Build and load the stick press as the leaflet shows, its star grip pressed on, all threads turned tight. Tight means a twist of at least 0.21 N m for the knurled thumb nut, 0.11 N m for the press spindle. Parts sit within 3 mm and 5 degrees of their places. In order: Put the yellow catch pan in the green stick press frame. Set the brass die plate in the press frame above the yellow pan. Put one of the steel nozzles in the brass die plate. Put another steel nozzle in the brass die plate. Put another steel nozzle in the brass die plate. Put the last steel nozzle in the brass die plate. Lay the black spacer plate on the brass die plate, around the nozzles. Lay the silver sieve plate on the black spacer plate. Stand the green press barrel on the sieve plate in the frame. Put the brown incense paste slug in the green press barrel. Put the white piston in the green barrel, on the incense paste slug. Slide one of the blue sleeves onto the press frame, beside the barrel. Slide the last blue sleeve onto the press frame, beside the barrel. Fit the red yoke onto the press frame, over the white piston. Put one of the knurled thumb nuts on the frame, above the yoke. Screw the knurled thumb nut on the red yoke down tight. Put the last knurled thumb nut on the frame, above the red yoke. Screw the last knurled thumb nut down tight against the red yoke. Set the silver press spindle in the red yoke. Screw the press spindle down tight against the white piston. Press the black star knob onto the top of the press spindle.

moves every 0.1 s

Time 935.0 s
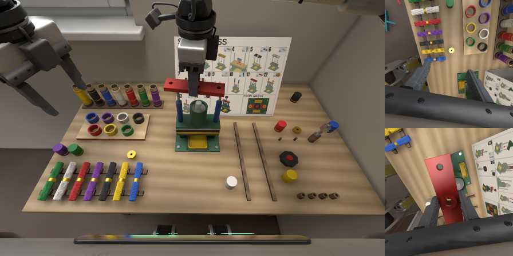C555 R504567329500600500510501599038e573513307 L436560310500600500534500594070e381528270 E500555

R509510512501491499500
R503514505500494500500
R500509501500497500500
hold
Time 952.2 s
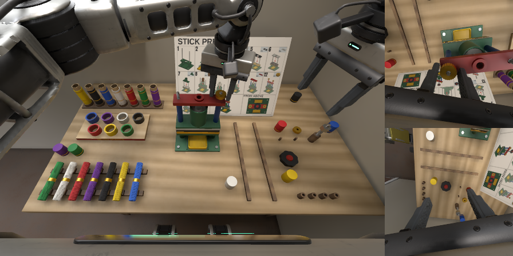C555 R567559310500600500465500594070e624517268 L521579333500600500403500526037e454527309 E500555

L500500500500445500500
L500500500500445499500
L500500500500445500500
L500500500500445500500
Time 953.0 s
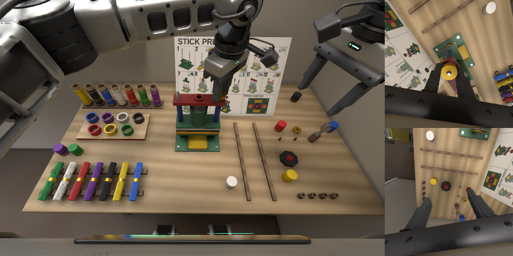C555 R567559310500600500465500594070e624517268 L521579333500600500425500434028e453527309 E500555

L500500500500555500500
L500500500500555500500
L500500500500555500500
L500500500500555500500
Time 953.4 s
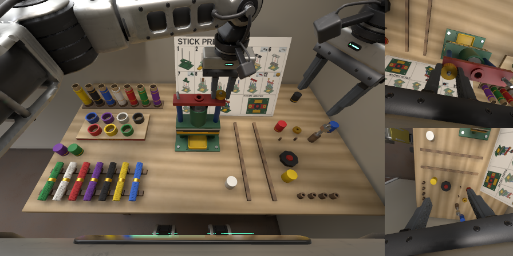C555 R567559310500600500465500594070e624517268 L521579333500600500401500511028e453527309 E500555

L500500500500555500500
L499500500500555500500
L499500500500555500500
L499500500500554501500
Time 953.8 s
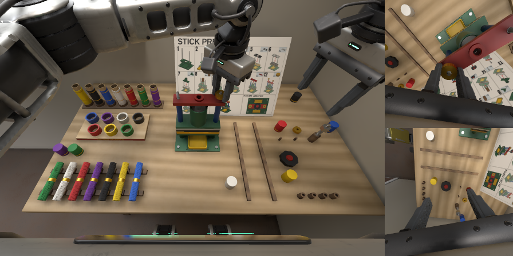C555 R567560310500600500465500594070e624517268 L522579333500600500442500581028e453527309 E500555

L499500500500554501500
L499500500500555500500
L499500501500555500500
L499500501500555500500
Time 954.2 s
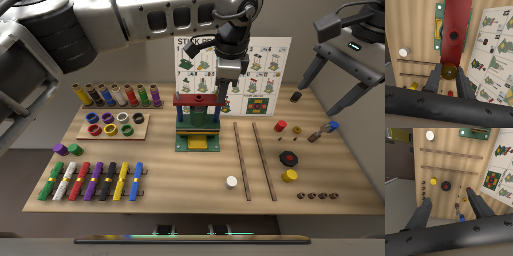C555 R567559310500600500465500594070e624517268 L522579333500600500521500598028e453527309 E500555

L499500501500555500500
L499500501500555500500
L499500501500555500500
L499500501500554500500
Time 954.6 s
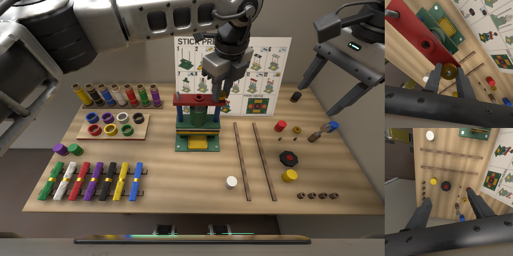C555 R567559310500600500465500594070e624517268 L522579333500600500587500549028e453527309 E500555

L499500502500554500500
L499500502500555500500
L499500502501555500500
L500500502501555500500
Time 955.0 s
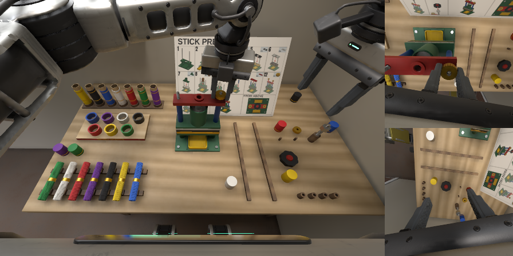C555 R567559310500600500465500594070e624517268 L521579333500600500595500468028e453526309 E500555

L500500502500551500500
L500500502500531500500
L500500501500511500500
hold
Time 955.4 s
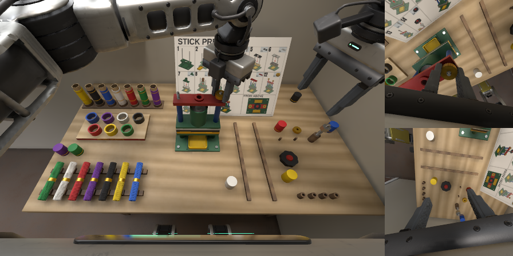C555 R567559310500600500465500594070e624517268 L521579333500600500568500427028e453526309 E500555

hold
L500500501500476500510
L500500501500453500509
L500500501500445500500
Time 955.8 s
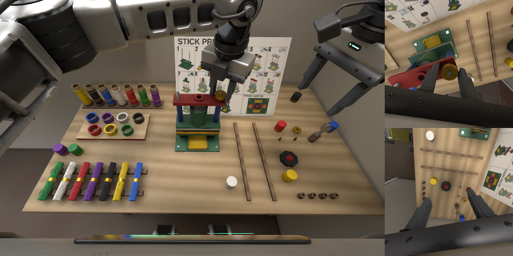C555 R567559310500600500465500594070e624517268 L521579333500600500589500455037e453526309 E500555

L500500500500445500500
L501500499500445500500
L500500500500445500500
L500500500500445500500
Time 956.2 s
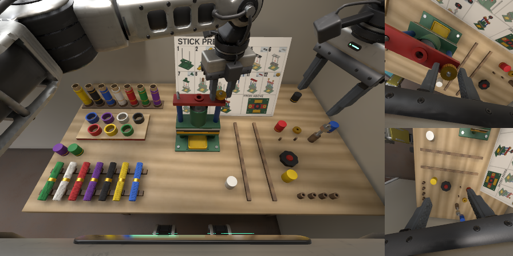C555 R567559310500600500465500594070e624517268 L521579333500600500593500536037e453526309 E500555

L500500500500445500500
L500500500500446500500e499503500
L500500500501446500500
L500501500500445500500
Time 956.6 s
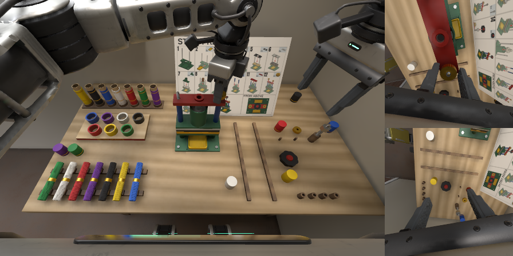C555 R567559310500600500465500594070e624517268 L521579333500600500536500593037e453527309 E500555

L500500500500445500500
L500500500500445500500
L500500500500445500500
L500500500500445500500
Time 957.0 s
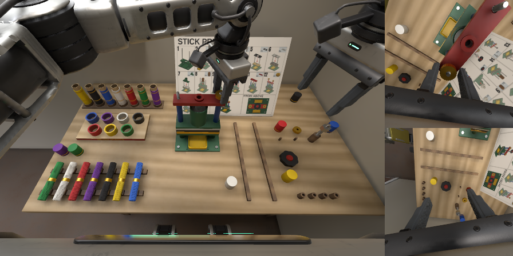C555 R567559310500600500465500594070e624517268 L521579333500600500454500589037e453527309 E500555

L500500500500445500500
L500500500501445500500
L500500500501446500500
L500500500500446500500
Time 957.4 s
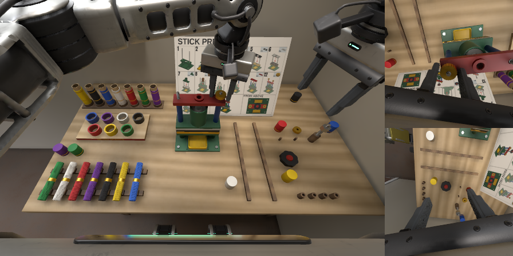C555 R567559310500600500465500594070e624517268 L521579333500600500403500526037e453527309 E500555

L500500500500445500500
L500500500500445500500
L500500500500445500500
L500500500500445500500
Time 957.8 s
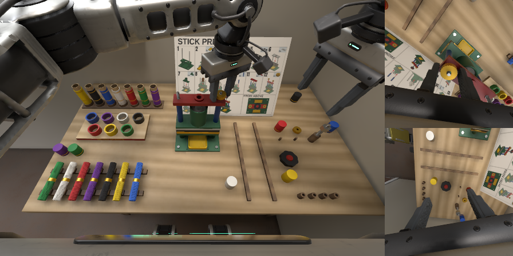C555 R567559310500600500465500594070e624517268 L521579333500600500416500445037e453527309 E500555

L500500500500453500481
L500500500500492500500
L500500500500533500500
L500500500500551500500
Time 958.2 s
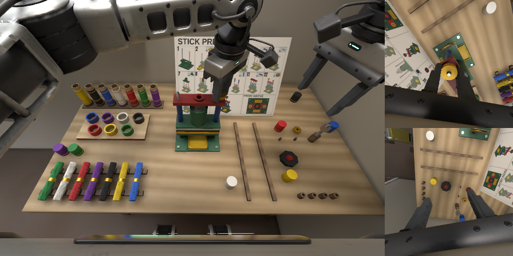C555 R567559310500600500465500594070e624517268 L521579333500600500425500434029e453527309 E500555

L500500500500555500500
L500500500500555500500
L500500500500555500500
L500500500500555500500
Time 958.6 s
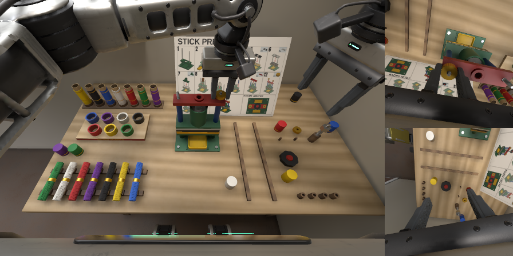C555 R567559310500600500465500594070e624517268 L521579333500600500401500511029e453527309 E500555

L500500500500555500500
L499500500500555501500
L499500500500554501500
L499500500500554500500
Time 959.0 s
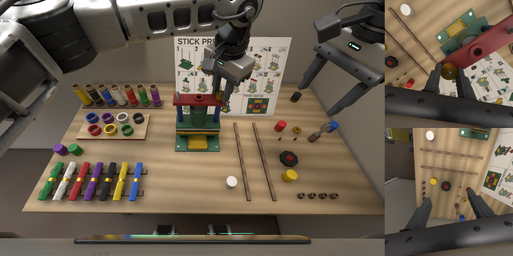C555 R567560310500600500465500594070e624517268 L522579333500600500441500581029e453526309 E500555

L499500500500555500500
L499500500500555501500
L499500501500555501500
L499500501500555500500
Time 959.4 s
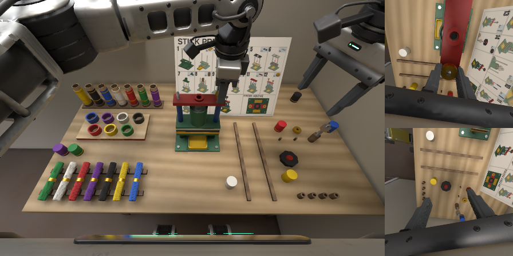C555 R567559310500600500465500594070e624517268 L522579333500600500521500598029e453526309 E500555

L499500501500555500500
L499500501500554500500
L499500501500554500500
L499500502500555500500
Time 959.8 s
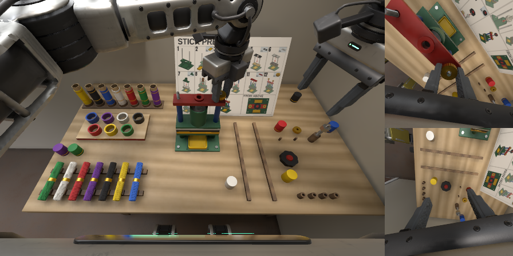C555 R567559310500600500465500594070e624517268 L522579333500600500587500550029e453526309 E500555

L499500502500555500500
L499500502501555500500
L499500502501555500500
L500500502500554500500
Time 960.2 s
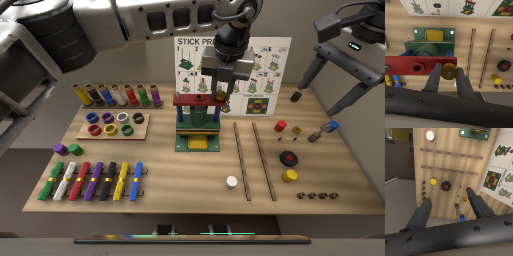C555 R567559310500600500465500594070e624517268 L521579333500600500595500469029e453526309 E500555

L500500502500550500500
L500500502500532500500
hold
hold
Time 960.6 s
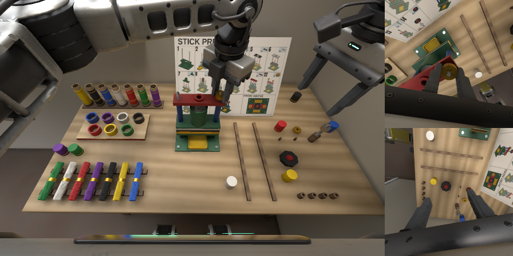C555 R567559310500600500465500594070e624517268 L521579333500600499569500428029e453526309 E500555

hold
L500500500500500500500
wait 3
L500500501501476500510
L500500502501453500508
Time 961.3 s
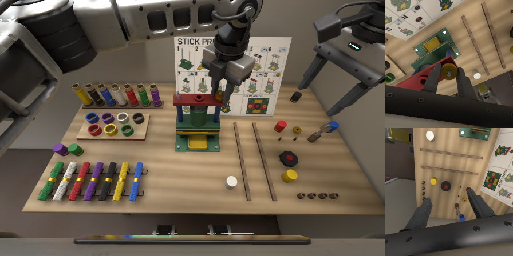C555 R567559310500600500465500594070e624517268 L521579333500600500579500438039e453526309 E500555

L500500501500446500500
L501500500500445500500
L501500499500445500500
L500500500500445499500
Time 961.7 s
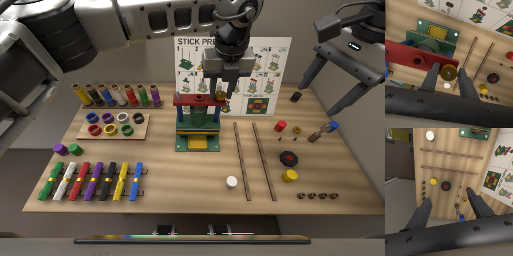C555 R567559310500600500465500594070e624517268 L521580333500600500599500517037e454526309 E500555

L500500500500445499500
L500500500500445500500
L500500500500446500500
L500500500500446500500
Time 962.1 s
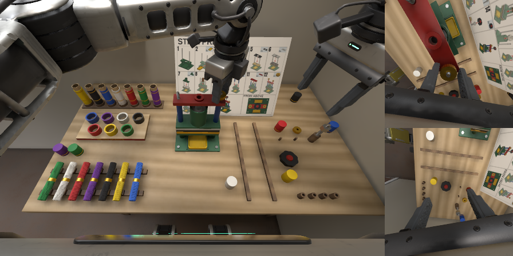C555 R567559310500600500465500594070e624517268 L521580333500600500554500584037e453526309 E500555

L500500500500445500500
L500500500500445500500
L500500500500445500500
L500500500500445500500
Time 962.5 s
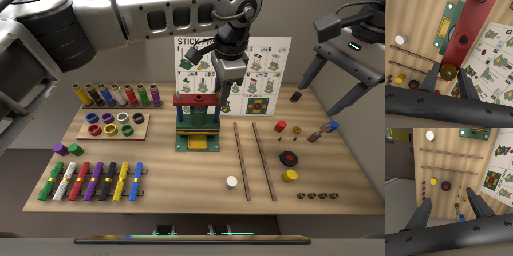C555 R567559310500600500465500594070e624517268 L521580333500600500473500596037e453526309 E500555

L500500500500445500500
L500500500500445500500
L500500500500445500500
L500500500500446500500
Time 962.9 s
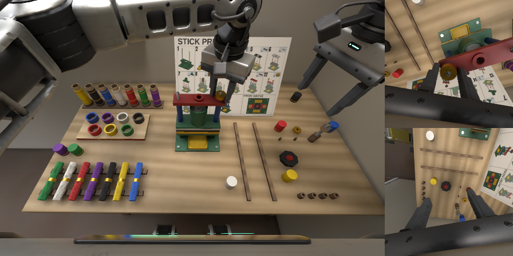C555 R567559310500600500465500594070e624517268 L521580333500600500410500544037e453526309 E500555

L500500500500446500500
L500500500500445500500
L500500500500445501500
L500500500500445501500
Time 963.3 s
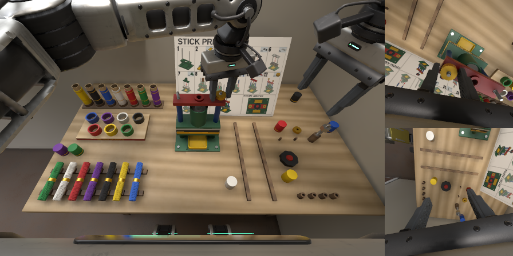C555 R567559310500600500465500594070e624517268 L521580333500600500407500463037e453525309 E500555

L500500500500445500500
L500500500500453500482
L500500500500492500500
L500500500500533500500
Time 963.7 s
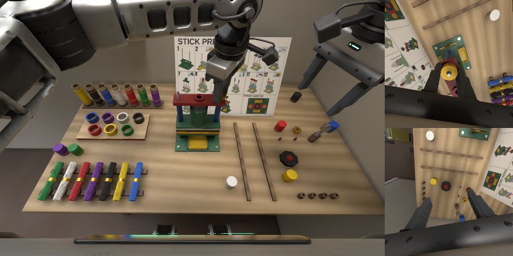C555 R567559310500600500465500594070e624517268 L521580333500600500439500421029e453525309 E500555

L500500500500551500500
L500500500500555500500
L500500500500555500500
L500500500500555500500
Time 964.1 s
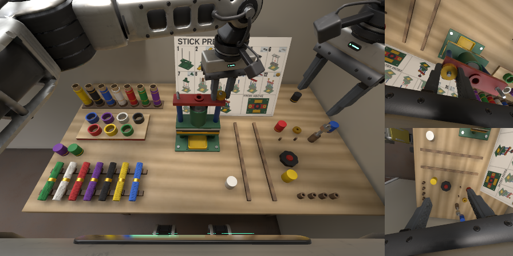C555 R567559310500600500465500594070e624517268 L521580333500600500401500490029e453525309 E500555

L500500500500555500500
L500500500500555500500
L499500500500555500500
L499500500500555500500
